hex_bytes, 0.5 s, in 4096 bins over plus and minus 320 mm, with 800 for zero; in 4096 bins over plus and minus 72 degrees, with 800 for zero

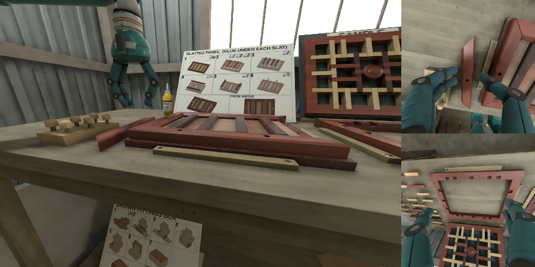R 428 -106 86, 24 94 24, -95 17 26, 126, tips 0 -75 146, 12 74 147, -12 74 147. L -166 19 360, -2 100 0, 100 2 -10, 40, tips 0 29 145, 12 -28 147, -12 -28 147. Base. Head 14 17. Camera 96, 0 30 96, 100 0 0

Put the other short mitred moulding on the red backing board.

8008008008008008000008008008008008008008008008008157F193780380A7E2AEA800800800800800800800800800800800800800800
